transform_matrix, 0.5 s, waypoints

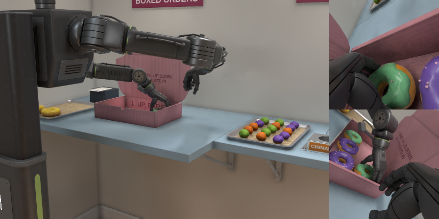R 566 -252 1004, 6 17 -98, 31 93 18, 34, tips 13 16 104, 18 63 106, 3 63 105, -11 63 102, -23 65 92. L 597 -78 872, 0 0 -100, -59 81 0, 67, tips 13 2 104, 18 -78 105, 4 -78 105, -10 -74 102, -23 -73 91. Base. Camera -760 -1003 1262, 81 54 -22, 55 -83 0
right matrix: -0.949 0.311 0.058 0.566 0.316 0.934 0.165 -0.252 -0.003 0.175 -0.984 1.004; gripper: 0.034; thumb: 0.013 0.016 0.104; index: 0.018 0.063 0.106; middle: 0.003 0.063 0.105; ring: -0.011 0.063 0.102; little: -0.023 0.065 0.092
left matrix: -0.809 -0.588 0.000 0.597 -0.588 0.808 0.004 -0.078 -0.003 0.003 -1.000 0.872; gripper: 0.067; thumb: 0.013 0.002 0.104; index: 0.018 -0.078 0.105; middle: 0.004 -0.078 0.105; ring: -0.010 -0.074 0.102; little: -0.023 -0.073 0.091
base: 0.000 0.000 0.000

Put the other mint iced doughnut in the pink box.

right matrix: -0.949 0.311 0.058 0.566 0.316 0.934 0.165 -0.252 -0.003 0.175 -0.985 1.004; gripper: 0.035; thumb: 0.013 0.015 0.104; index: 0.017 0.063 0.106; ring: -0.010 0.063 0.102
left matrix: -0.808 -0.589 0.002 0.597 -0.589 0.808 0.004 -0.078 -0.004 0.002 -1.000 0.868; gripper: 0.052; thumb: 0.013 -0.004 0.105; index: 0.018 -0.076 0.105; middle: 0.004 -0.077 0.105; ring: -0.010 -0.072 0.102; little: -0.023 -0.074 0.091
